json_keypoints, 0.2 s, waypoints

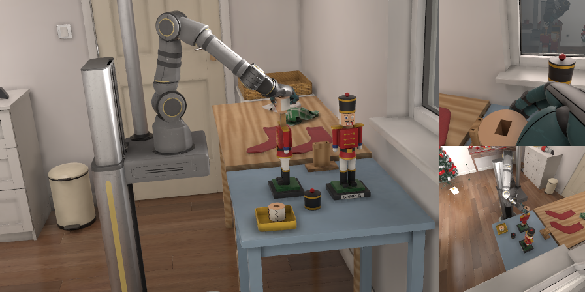R 448 2 338, 5 74 -67, 100 -8 -1, 45, tips 13 7 105, 18 65 105, 3 66 105. Base. Camera 139 -1852 822, 4 95 -32, 99 -7 -8
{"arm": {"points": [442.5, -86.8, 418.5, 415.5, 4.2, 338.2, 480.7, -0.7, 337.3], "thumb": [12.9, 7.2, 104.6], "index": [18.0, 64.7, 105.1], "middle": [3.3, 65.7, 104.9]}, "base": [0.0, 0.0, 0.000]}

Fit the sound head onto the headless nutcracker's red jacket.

{"arm": {"points": [443.0, -86.9, 412.3, 423.1, 3.6, 331.9, 474.0, -0.3, 331.2], "thumb": [14.1, 30.1, 101.6], "index": [17.5, 50.2, 102.1], "middle": [3.5, 57.0, 102.9]}, "base": [0.0, 0.1, 0.000]}
